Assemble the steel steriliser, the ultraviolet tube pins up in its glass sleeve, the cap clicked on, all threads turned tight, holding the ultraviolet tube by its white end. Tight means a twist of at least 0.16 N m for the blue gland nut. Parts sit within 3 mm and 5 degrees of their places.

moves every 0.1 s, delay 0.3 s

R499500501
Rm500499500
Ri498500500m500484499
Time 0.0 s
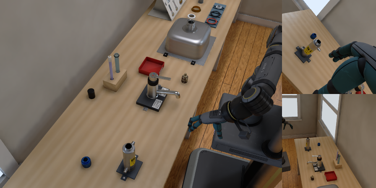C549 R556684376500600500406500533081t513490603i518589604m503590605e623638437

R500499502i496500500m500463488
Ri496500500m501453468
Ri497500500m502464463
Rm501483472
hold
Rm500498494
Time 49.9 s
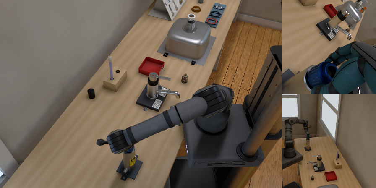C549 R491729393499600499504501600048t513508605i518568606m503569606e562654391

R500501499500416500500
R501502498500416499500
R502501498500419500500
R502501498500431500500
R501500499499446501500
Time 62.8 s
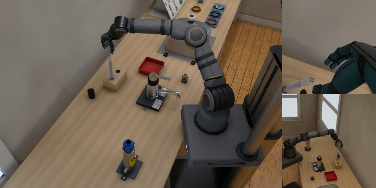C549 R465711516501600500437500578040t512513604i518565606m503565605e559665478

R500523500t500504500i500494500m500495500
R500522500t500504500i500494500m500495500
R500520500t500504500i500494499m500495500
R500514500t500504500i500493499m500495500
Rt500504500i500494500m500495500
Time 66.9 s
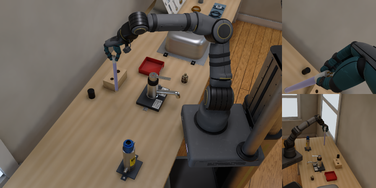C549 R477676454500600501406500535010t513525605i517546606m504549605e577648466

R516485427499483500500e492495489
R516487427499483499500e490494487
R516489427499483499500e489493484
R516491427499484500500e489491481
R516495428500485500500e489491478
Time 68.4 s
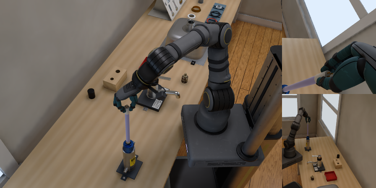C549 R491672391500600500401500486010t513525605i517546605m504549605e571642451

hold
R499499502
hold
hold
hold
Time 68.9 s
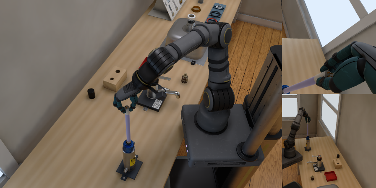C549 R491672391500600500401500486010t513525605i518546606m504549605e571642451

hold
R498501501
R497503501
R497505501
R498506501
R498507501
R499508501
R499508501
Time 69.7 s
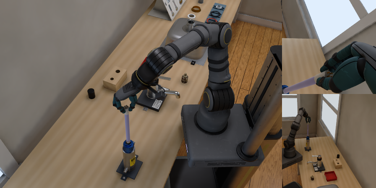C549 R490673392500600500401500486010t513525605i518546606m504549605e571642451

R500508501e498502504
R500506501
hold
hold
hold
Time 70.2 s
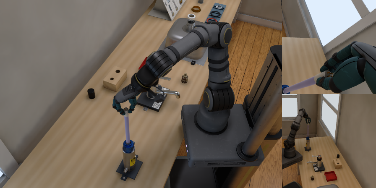C549 R490675392500600500401500486010t513525605i518546606m504549605e570643452

hold
R499509500
R500518500
R501530500
R501539500e501501503
R501544500e501500502
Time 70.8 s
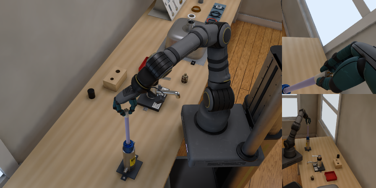C549 R490677392500600500401500486010t513525605i518546606m504549605e571643453

R501547500
R501548499
R501549500e501497492
R500549500e500497489
R500549501t502511497i499491496e499496486
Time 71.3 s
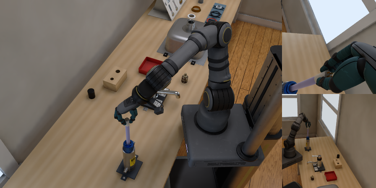C549 R490695391500600500401500486010t513525605i518546606m504549605e571642453

R500547501t502513497i499490496e499495481
R500543501t502514496i499489495m500497499e500494478
R500536501e500494477
R500527501t502512497i499491496m500498499e500495480
R500517501t502510497i499492497e500497487
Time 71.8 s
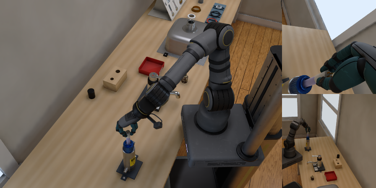C549 R490713391500600500401500486010t513525605i518546605m504549605e571641447

hold
hold
hold
Rt502511497i499490496
Rt502513497
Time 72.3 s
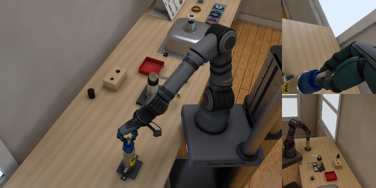C549 R491720391500600500401500486010t512525604i517546605m503549605e571639442

Rt502510498i500492497
R499500501t501503499i500497499m500499500
Rt500499500i500501500m500501500
R499499501t500498500i500502500
R500496501t500498500i500502500m500502500
R499484501t500498500i500503500m500503500
R498471504500501500500t500495500i500507500m500507500
R492465514500503500500t500490500i500515500m500512500
R485467528500505500500t500486500i500519500m500515500e500508527
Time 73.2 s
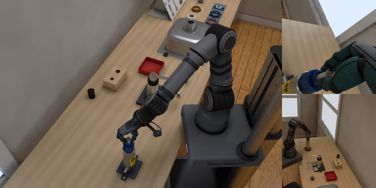C549 R491720391500600500401500486014t512522605i518548605m503551605e571640443

R477479544500507500500t500483500i500520500m500517500e500508525
R471490556500508500500i500515500m500514500e499508521
R467501563500509500500t500494500e498506515
R466509566500510500500e495505511
R466514566500511500500e491505508
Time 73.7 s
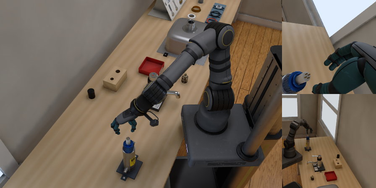C549 R486709400500600500400500492051t512506605i518570606m503570605e572642453

R466518565500511500500e487506508
R466520564501511500500e483508509
R467522564501512500500e480511511
R467524564501512500500
R467526564500512500500
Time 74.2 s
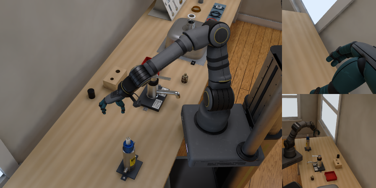C549 R473713425500600500400500505060t512503605i518576606m503576605e568645457

R467528563500512500500
R468529562500512500500
R468530562501512501500
R468531561501512501500
R468533561501512501500
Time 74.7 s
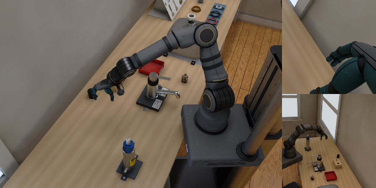C549 R460723452501600500403501522060t512503605i518576606m503576605e559652464

R469534560501512500500
R469536559501511500500
R470537558500511500500
R471540556500510501500
R472541552500509501500
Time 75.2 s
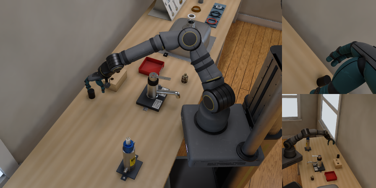C549 R448736476501600500407501537060t512503605i518576606m503576605e548665471

R478541542501508501500
R484537531501506501500
R490526519
hold
R498505504500501500500
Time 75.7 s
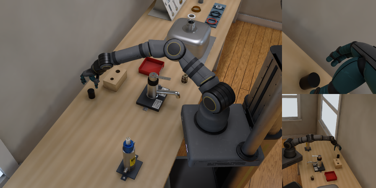C549 R439750493501600500412501547060t512503605i518576606m503576605e537683474

hold
R500500500
hold
R500501500t500501500i500499500m500497500
R500507500t500503500i500496500m500495500
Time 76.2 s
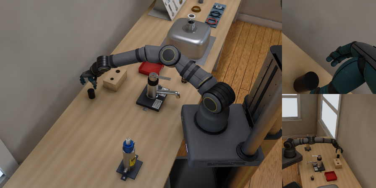C549 R437755497501600500413500549060t512503605i518576606m503576605e535687474

R501514500m500495500
R501519500t500503500i500496500m500495500
R502522501t500503500i500496500m500495500
R501523501t500503500i500496500m500495500
R501524500t500503500i500496500m500495500
R500523500t500503500i500496500m500495500
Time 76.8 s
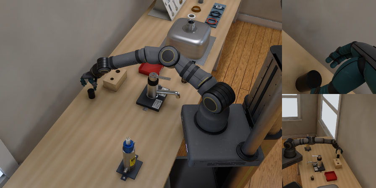C549 R437759497501600500413500549052t512506605i518572606m503570605e535689474

R500522500t500503500i500495500m500495500
R500515500t500504500i500495500m500495500
Rt500504500i500494500m500495500
Rt500504500i500494500m500495500
Rt500505500i500494500m500495500
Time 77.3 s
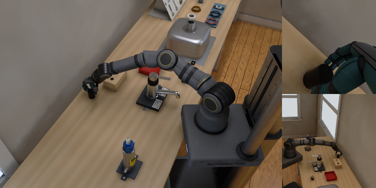C549 R437768497501600500413500549041t512510605i518565606m503562605e533693473

Rt500501500i500494500m500495500
Rt500504499i500497499m500499499
Rt501511498i500494498m500498499
Rt501518496i500492497m500497498
Rt501519496i499490497m500495498
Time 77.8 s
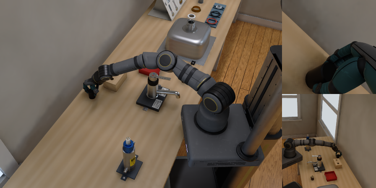C549 R438770497501600500413500549032t512512605i518558606m503556606e533694473

Ri499489497m500494498
Ri499488497
hold
R500499499
hold
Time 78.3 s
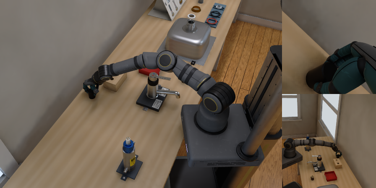C549 R438770497501600500413500549030t512515604i518558605m503557605e533694473

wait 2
R502485497500499500500
R504470492500498500500
R510455482500495500500
R516448471500493500500
R521447461500492500500e528452504
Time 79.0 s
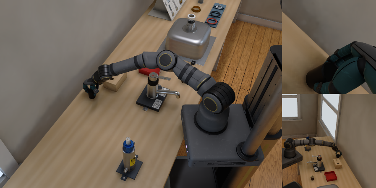C549 R438767496500600500413500549030t512515604i518558605m503557605e534691474

R525448454500491500500
R527452449500491500500
R528455446500490500500
R529458444500489499500
R530460443500489499500
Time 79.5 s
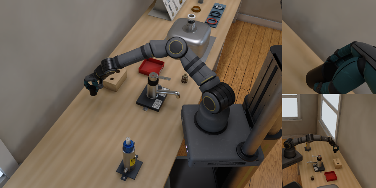C549 R446745480499600501408499539030t512515604i518558605m503557605e544673475

R531461442500489499500
R531463441499489499500
R531464441499488499500e527468480
R531466440499488499500
R531467440500488499500
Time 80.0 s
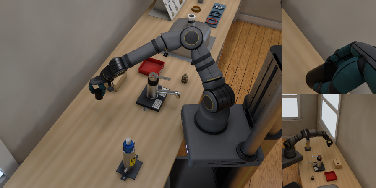C549 R457730458500600501403499525030t512515604i518558605m503557605e555658469

R532468439500488499500
R532469439500488500500
R532470438499488500500
R532472438499489500500e520490489
R532473437499489499500e515494493
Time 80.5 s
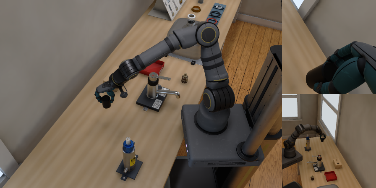C549 R468718437500600501401500511030t512515604i518558605m503557605e565647460

R533474437500489499500e511496495
R533476437500490499500e507496494
R533480437500491500500e504495492
R532485439499491500500
R527495448499493500500
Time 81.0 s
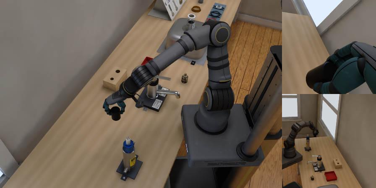C549 R480708413500600501400500496030t512515604i518558605m503557605e571644456

R521504460500494499500
R513508475
hold
R502502495499499500500
hold
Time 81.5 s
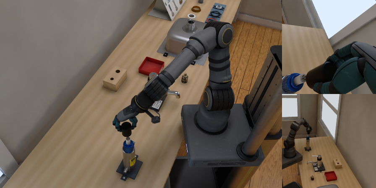C549 R490706393500600501401500487030t512515604i518558605m503557605e572642451

hold
hold
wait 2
R499500502
hold
hold
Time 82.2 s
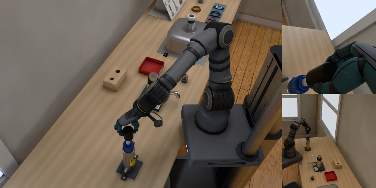C549 R491706392500600500401500486030t512515604i518558605m503557605e572642451

R499505501
R498509501
R498514501
R499516501e498499494
R499517501
R500517501
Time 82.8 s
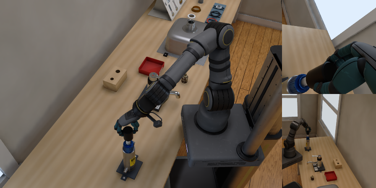C549 R490709392500600500401500487030t512515604i518558605m503557605e572641450

R499518501
R499517501
R499516501
R500513501
R500509501
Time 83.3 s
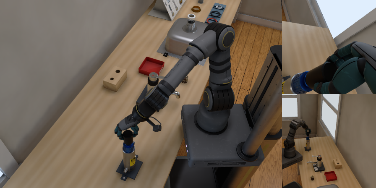C549 R490716392500600500401500486030t512515604i518558605m503557605e571640446

hold
hold
hold
Rt501517497m501493498
hold
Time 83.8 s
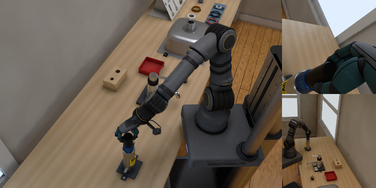C549 R490719392500600500401500486030t512515604i518558605m503557605e571640444

Rt501521495i499486496m501492497
R499503501t503532490i499479493m501489496
R499505500t503535488i499477491m501488495
R499507501t503536487i499477491m501487495
R500508501
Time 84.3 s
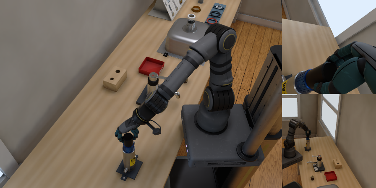C549 R490719392500600500401500486029t512515604i518557605m503556605e571640444

R500510501t504536487
R500512501
R500513501
R500514501
R500514501
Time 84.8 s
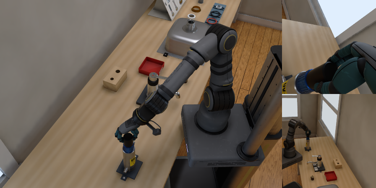C549 R490720392499600500401499486029t512515604i516557605m504556605e571639442

hold
hold
hold
R501511502
hold
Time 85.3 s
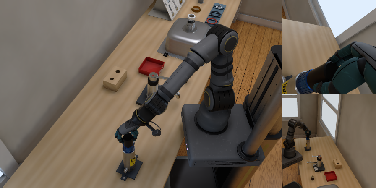C549 R490721392499600500401499486029t513514604i516556604m504555604e571639440

hold
R501506502e499501501
R501502502e498501505
R501499502e499502508
R501496502e499501508
Re500501506
R500497502
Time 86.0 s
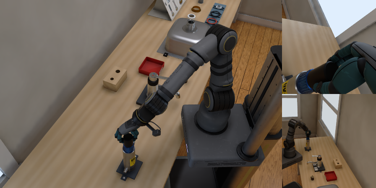C549 R490720392499600500401499486029t513514604i516556605m504555604e571640442

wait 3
R500499502t501519496i501488497m500494498
R500500501t499500500i500499500m500499500
Rt500499500i500501500m500501500
Rt500499500i499501500m500502500
Rt500499500i499502500m500502500
R500497501t500498500i499502500m500503500
R500488501t500495499i500509500m500510500
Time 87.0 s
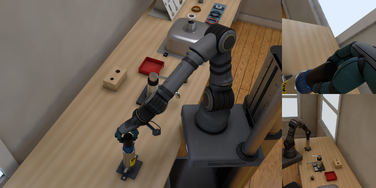C549 R490720392500600500401500486033t513512605i516559605m504557605e571640443

R500476501t500492499i501515499m500514500
R501462502t500489500i502517500m500517500
R504453503t500492500i502511500e502509530
R511451506e504511534
R518454508e507513534
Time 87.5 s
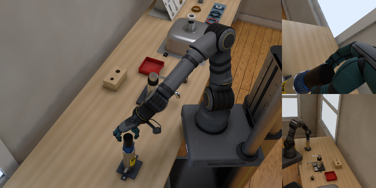C549 R490713392500600500401500487060t513503604i517576605m504574605e571641447

R520462510e508512530
R519470509
R513480507
hold
hold
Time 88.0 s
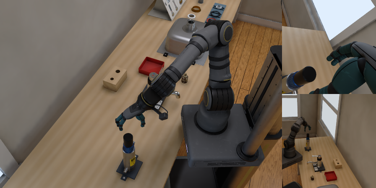C549 R497697395500600500401500486065t513500604i518578605m504578605e574645459

hold
hold
hold
hold
hold
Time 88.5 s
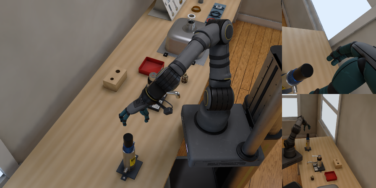C549 R498695396500600500401500487065t513500604i518578605m504578605e575646461

hold
hold
hold
hold
hold
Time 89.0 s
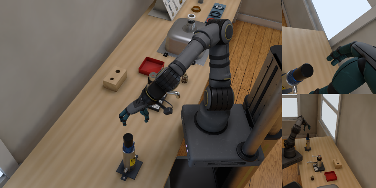C549 R498695396500600500401500487065t513500604i518578605m504578605e575646461

done
